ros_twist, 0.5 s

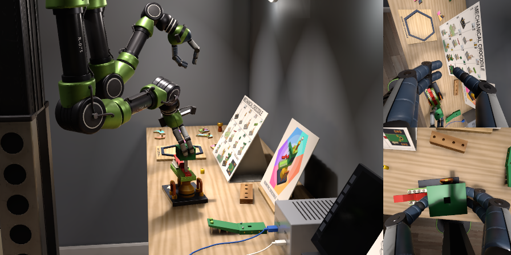R 382 127 186, 35 4 -94, 18 -98 2, 60, tips 0 -39 145, 12 39 147, -12 39 147. L 422 461 444, 33 23 -91, 93 -26 27, 20, tips 0 19 146, 12 -18 146, -12 -17 147. Base. Camera 290 -1557 650, 7 97 -23, 100 -7 -1

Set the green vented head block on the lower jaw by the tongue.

right_twist: {linear: {x: 0.000, y: -0.002, z: -0.016}, angular: {x: 0.00, y: 0.00, z: 0.00}}
right_gripper: {position: 0.046}
right_thumb: {thumb_x: 0.000, thumb_y: 0.000, thumb_z: 0.000}
right_index: {index_x: 0.000, index_y: 0.000, index_z: 0.000}
right_middle: {middle_x: 0.000, middle_y: 0.000, middle_z: 0.000}
left_twist: {linear: {x: 0.000, y: 0.000, z: 0.000}, angular: {x: 0.00, y: 0.00, z: 0.00}}
left_gripper: {position: 0.020}
left_thumb: {thumb_x: 0.000, thumb_y: 0.000, thumb_z: 0.000}
left_index: {index_x: 0.000, index_y: 0.000, index_z: 0.000}
left_middle: {middle_x: 0.000, middle_y: 0.000, middle_z: 0.000}
cmd_vel: {linear: {x: 0.000, y: 0.000}, angular: {z: 0.000}}
